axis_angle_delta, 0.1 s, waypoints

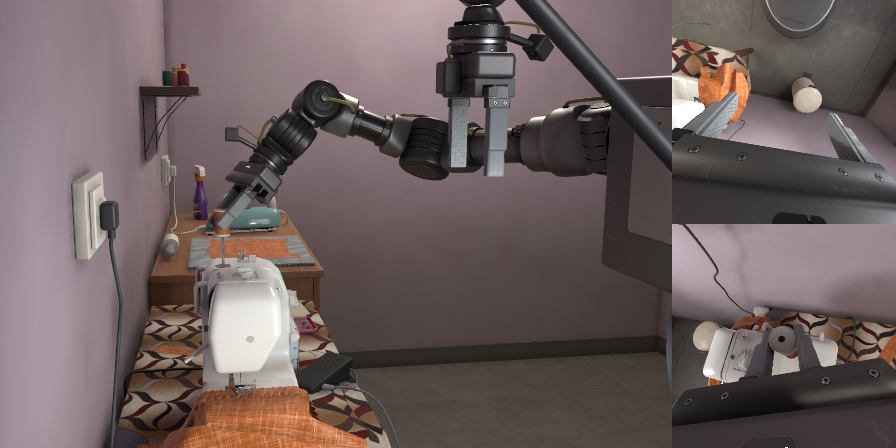R 676 -511 1082, 65 26 -72, 38 -93 0, 26. L 387 -20 1224, 0 0 -100, 0 100 0, 110. Camera 689 804 1293, -16 -97 -16, -99 17 0

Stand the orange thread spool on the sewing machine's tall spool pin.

right position: 0.0 0.0 -0.4; gripper: 2.1
left position: 0.0 0.0 0.0
